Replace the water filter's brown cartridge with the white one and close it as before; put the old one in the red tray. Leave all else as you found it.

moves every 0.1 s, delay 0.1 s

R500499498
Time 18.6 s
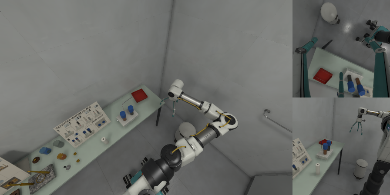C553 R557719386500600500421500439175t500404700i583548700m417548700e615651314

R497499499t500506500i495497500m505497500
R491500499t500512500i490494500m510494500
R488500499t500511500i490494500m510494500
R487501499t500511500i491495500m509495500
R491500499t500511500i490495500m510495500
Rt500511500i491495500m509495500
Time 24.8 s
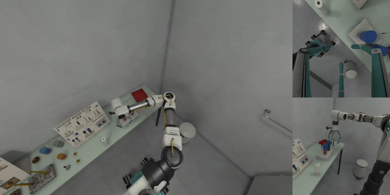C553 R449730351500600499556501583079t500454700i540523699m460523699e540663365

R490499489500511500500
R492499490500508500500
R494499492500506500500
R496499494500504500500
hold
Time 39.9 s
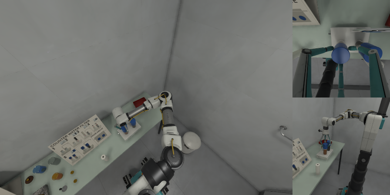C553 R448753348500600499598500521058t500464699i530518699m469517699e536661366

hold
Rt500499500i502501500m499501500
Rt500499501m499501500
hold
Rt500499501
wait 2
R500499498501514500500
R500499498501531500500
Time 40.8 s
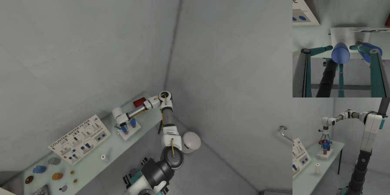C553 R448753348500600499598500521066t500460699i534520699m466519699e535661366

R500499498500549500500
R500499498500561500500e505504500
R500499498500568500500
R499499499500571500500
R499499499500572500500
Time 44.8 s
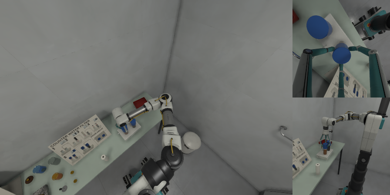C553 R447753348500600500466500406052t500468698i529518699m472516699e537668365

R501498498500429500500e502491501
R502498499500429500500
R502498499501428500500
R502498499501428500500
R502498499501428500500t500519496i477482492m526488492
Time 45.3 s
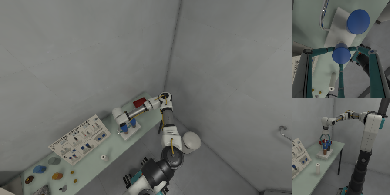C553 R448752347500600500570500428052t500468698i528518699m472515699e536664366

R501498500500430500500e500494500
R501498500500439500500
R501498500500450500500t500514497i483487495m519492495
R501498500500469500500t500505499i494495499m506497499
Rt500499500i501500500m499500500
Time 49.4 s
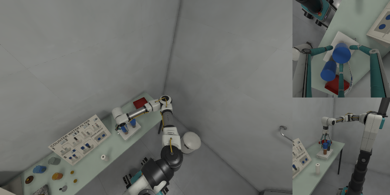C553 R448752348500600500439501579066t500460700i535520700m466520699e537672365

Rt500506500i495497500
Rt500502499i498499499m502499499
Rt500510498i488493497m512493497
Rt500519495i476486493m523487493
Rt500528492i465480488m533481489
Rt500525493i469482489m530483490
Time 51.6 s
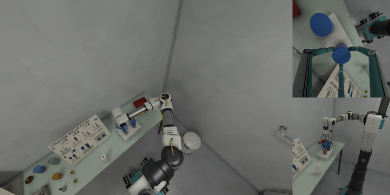C553 R448752347500600500477500403052t500468699i527518699m471516699e537666365

R501496499501428500500i484486495e500494500
R501496499501428500500t500514497m520490495e502492501
R501496499500429500500i485487495m520491495
R501496499500429500500
R501496499500430500500
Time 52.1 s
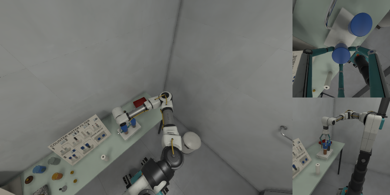C553 R448751347500600500577500436053t500467699i528517699m471516699e537662366

R501496499501438500500e502494500
R500496499501450500500e500494500
R500497499501469500500
R499499499500485500500i481488495m518489495
hold
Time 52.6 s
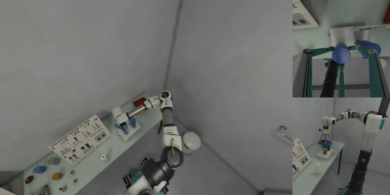C553 R448751348500600500598500518053t500467699i530516699m473517699e536661366

Rt500515496i480488494m518488494
hold
R500497498
R500491498t500518496i477487493m522487493
R500482498t500520496i474485492m524485492
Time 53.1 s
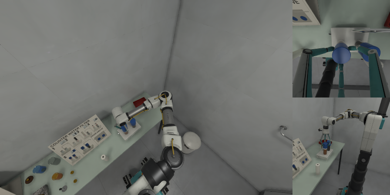C553 R447751348500600500598500522053t500467698i529516699m473516699e536660366

R500469498500501500500
R500459498500504500500
R497459497500513500500t500518496i475486492m523486492
R494466494500523500500
R488479489500530499500t500517496i477486493m522486493e489487500
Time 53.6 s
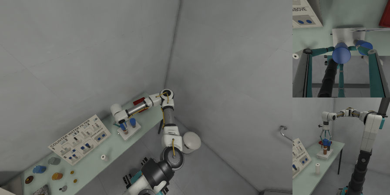C553 R447738347499600500599501516052t500467699i529517699m472516699e537655366

R482490485500532499500
R472503477500537499500
R463513470500542500500
R459520466500547500500
R459523467500548500500e453512494
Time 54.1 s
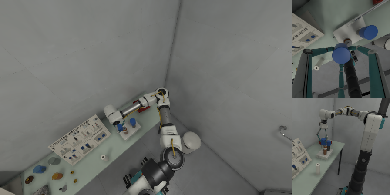C553 R437735340500600500593500463052t500467699i529516699m472516699e524652365

R464527470500549500500
R468531473501549501500
R474537477501550501500
R478542481500549501500
R483547485500549501500
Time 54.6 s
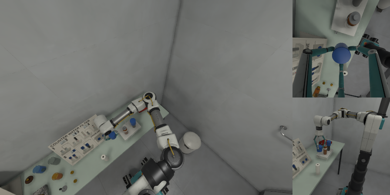C553 R422748328500600500542500409052t500467699i529516699m472516699e505660362

R487552489500549501500
R492556492500548500500e489538490
R495556494500545500500
R498546497501536501500
R500534498501527501500
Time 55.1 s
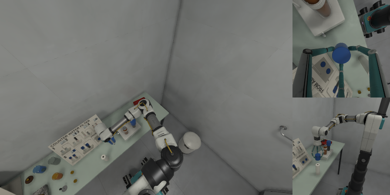C553 R417772324501600500469500405052t500467699i529516699m472516699e498677358

R500517499501515501500
R500507499
hold
Rt500517497i477487493
R500499499500500500500
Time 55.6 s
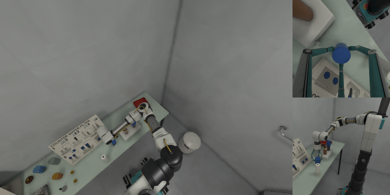C553 R416781323500600501447501415052t500467699i529516699m472516699e498684356

R500500499
R500506499m521486493
R500513498t500516496i478488493
R500516498t500516497i479488494m520487494
R500514499
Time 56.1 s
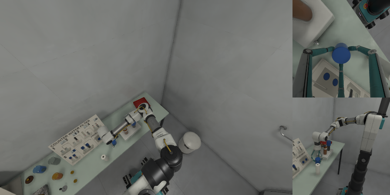C553 R417784323500600500447500415052t500467699i529517699m472516699e498685356

R500509499i478488494m522487493
hold
Ri479488494m521488493
hold
hold
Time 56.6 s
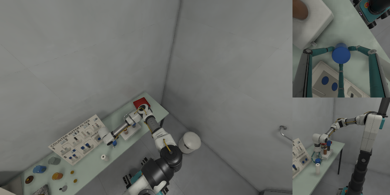C553 R416788324500600500447501415052t500467699i529517699m472516699e498687355

Rt500508499i490494498m510494498
Rt500499500i500500501m500500501
Ri501500500m499500500
Rt500499500i501501500m499501500
Rt500499500i501501500m499501500
Rt500498500i502501500m498501500
Rt500492500i506503500m493504500
Rt500493500i506503500
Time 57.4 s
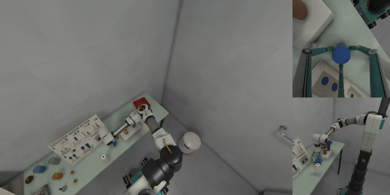C553 R417788323500600500447500415060t500463699i532518699m469518699e498688355

Rt500496500
hold
R500492499
R500480499
R500463499t500505500i495497500m505498500
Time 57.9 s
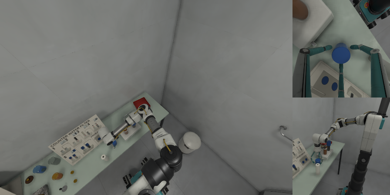C553 R417787323500600500447500415072t500457699i537521699m463521699e498687355

R502448500t500511500i490495500m510495500e504470510
R505439503t500512500i490494500m510494500
R510435507t500512500i490494500m510494500
R518438512t500501500i498499500m501499500
R525442518t500510497i486492496m513492496
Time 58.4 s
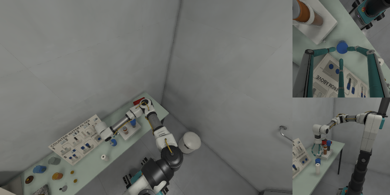C553 R419763325499600501447500415042t500473699i524514699m476514699e501675359

R532448523t500502500i498499500m501499500
R538455528t500503501i498499501m502499501e545472512
R542461531t500502500i496498500m503498500e550474510
R544465533t500519494i475486490m524486491
R542474531t500502500i498499500m502499500
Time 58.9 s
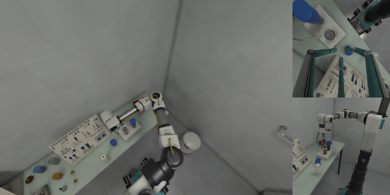C553 R435742338499600501447500415025t500479698i515509698m484509698e519662365

R537487528t500494503i510506504m491505504
R527503520
R515515511t500497501
R506517504
R501511500
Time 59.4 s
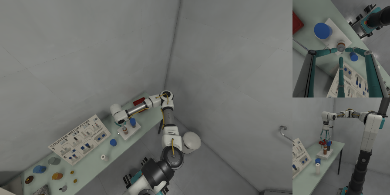C553 R447740347500600500447500415031t500478700i519511700m481511700e536660366

hold
hold
hold
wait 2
R500509498t500503499i496498499m504498499
R499519497t500508498i490494497m510495497
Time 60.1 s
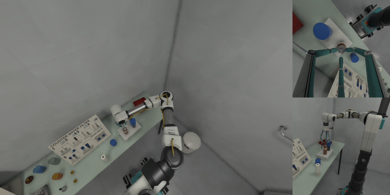C553 R448742348500600500447500415031t500478700i519511700m481511700e537661366

R499524497t500503499i496498499m504498499
R498520498t500498501i504502501m497502501
R499512498i506503502
Rt500498501
hold
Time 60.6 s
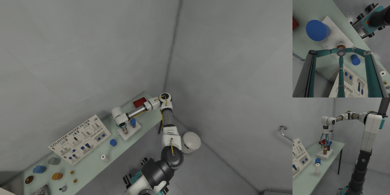C553 R447751347500600500447500415027t500480699i517510699m483510699e536666365

Rt500503500i498499500m502499500
Rt500505500i495497500m504498500
Rt500505500
Rt500501500i498499500m501500500
Rt500507497i490494496m509495497
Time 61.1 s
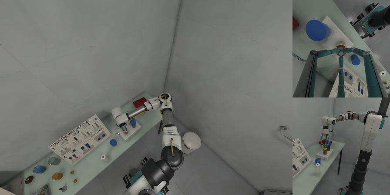C553 R447751347500600500447500415022t500483700i515509700m484509700e536666366

hold
Rt500506498i492495497m507495497
Rt500506499i494497498m507494498
Rt500507498i494497498m508493497
Rt500508498i493496498m509492497
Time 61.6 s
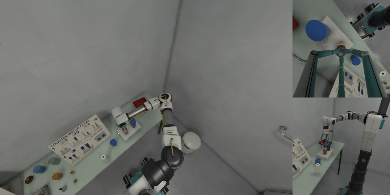C553 R447751347500600500447500415011t500487698i508505697m489508698e536666365

R500497498t500509497i492495497m511491496
R499487498t500510497i490495496m512490495e503490501
R498476497t500511496i489494495m513489494
R493470490t500512496i488493495m514488493
R486471480t500513495i487493494m516488492
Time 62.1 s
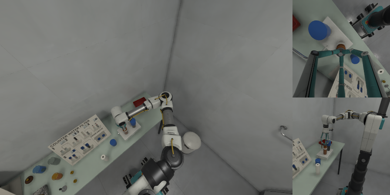C553 R447745347500600500447500415010t500488698i508504697m489508699e536663365

R476482467t500514495i486492494m517487492
R469494457t500515495i484492493m518486491
R464503451t500516494i483491492m519485490
R462506448t500517494i482490492m521484490e449506493
R462507448t500518493i481490491m522483489e448505490
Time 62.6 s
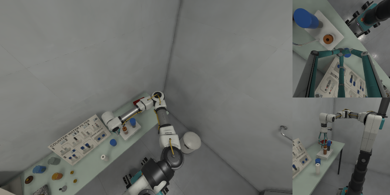C553 R435741331500600501447501415009t500488698i507504697m489507698e521661365

R462507447t500519493i480489491m523482488
R463508447t500520492i479489490m524481487
R463507448t500521492i478488489m526480486
R463507448t500522491i477488488m527479485
R463507449i475487487m528479484
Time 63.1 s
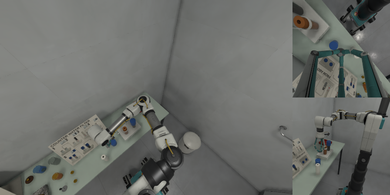C553 R418745308501600501447501415009t500488698i507504697m489507698e496664359

R465508451t500524490i474486486m529478483
R469509457t500525490i473486486m530477482e460507474
R478513469t500526489i472485485m532476481e473507481
R487515481i471484484m533475480
R495512492t500527488i470484483m534474479
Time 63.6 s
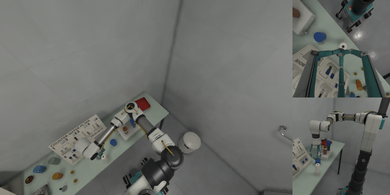C553 R405750290501600501447501415008t500488698i506504697m489507698e476668348

R499506497t500528487i469483482m535474478
Rt500529487i468483482m536473477
Rt500530487i467482481m538472476
Rt500531486i466481480m539471475
hold
hold
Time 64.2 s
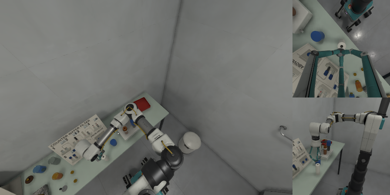C553 R404752289500600500447500415008t500489697i506503696m489507698e475670346

R503507497i466482480m537471476
R507514495
R508520495
R506520496
R503518498t499530487i467482481
R500513499
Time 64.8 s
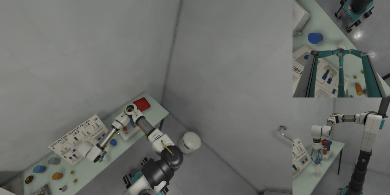C553 R406758288500600500447500415008t500489697i505504696m488507698e476673346

R500510499
R500509498
R500506498t499530487i468483482m537472476
hold
hold
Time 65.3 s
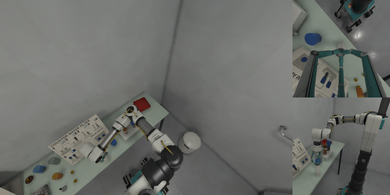C553 R406763288500600500447500415008t500489697i505504696m488507698e476676346

Rt499522491i475487487m529478484
Rt500508498i491495497m510492496
Rt500499500i501500500m499500500
Rt500499500i501501500m499500500
Rt500499499i501501499m499501500
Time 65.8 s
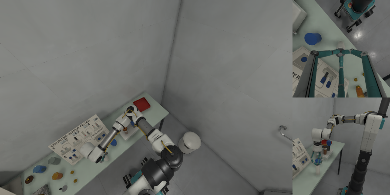C553 R406763288500600500447500415010t500487698i507504697m487507698e476676346

Rt500499499i501501499m498501500
Rt500498500i502501500m497501501
Rt500498500m496501501
R500498499m496502501
R500488499
R501476500t500497501i505503501m494503502
R506466507t500489502i512507502m492505501
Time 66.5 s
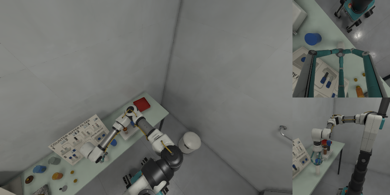C553 R406763288500600500447500415018t500483697i510506697m483509698e476676346

R512463516t500484502i517510502m488507501
R521470530i514508501
R529480541t500494500e541482527
R534488548
R536491550t500499500
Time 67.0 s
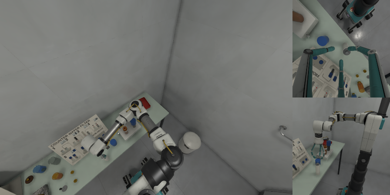C553 R413749298500600500447500415054t500467699i528517699m471517700e486668354

R536492550
R535491551
R535491550
R535491550
R535492550
